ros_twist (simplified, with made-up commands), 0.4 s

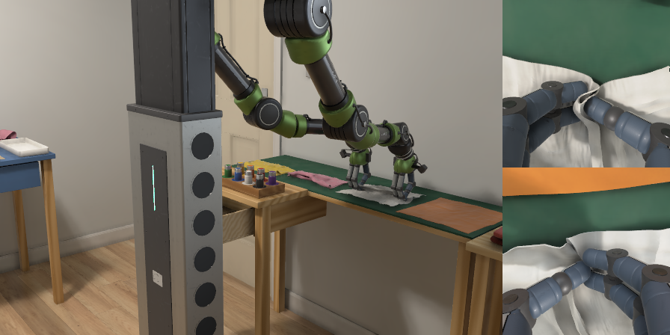R 722 -102 795, -1 0 -100, -100 4 1, 0, tips 0 -5 140, 12 6 142, -12 3 144. L 707 77 792, -1 0 -100, 100 1 -1, 0, tips 0 6 137, 12 -8 142, -12 -8 141. Base. Camera -815 -1128 1337, 62 74 -24, 77 -64 0

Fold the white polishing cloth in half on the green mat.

right_twist: {linear: {x: -0.001, y: 0.000, z: 0.001}, angular: {x: 0.00, y: 0.00, z: 0.00}}
right_gripper: {position: 0.000}
right_thumb: {thumb_x: 0.000, thumb_y: 0.000, thumb_z: 0.000}
right_index: {index_x: 0.000, index_y: 0.000, index_z: 0.000}
right_middle: {middle_x: 0.000, middle_y: 0.000, middle_z: 0.000}
left_twist: {linear: {x: 0.000, y: -0.001, z: -0.002}, angular: {x: 0.00, y: 0.00, z: 0.00}}
left_gripper: {position: 0.000}
left_thumb: {thumb_x: 0.000, thumb_y: -0.009, thumb_z: -0.002}
left_index: {index_x: 0.000, index_y: 0.012, index_z: -0.004}
left_middle: {middle_x: 0.000, middle_y: 0.014, middle_z: -0.005}
cmd_vel: {linear: {x: 0.000, y: 0.000}, angular: {z: 0.000}}
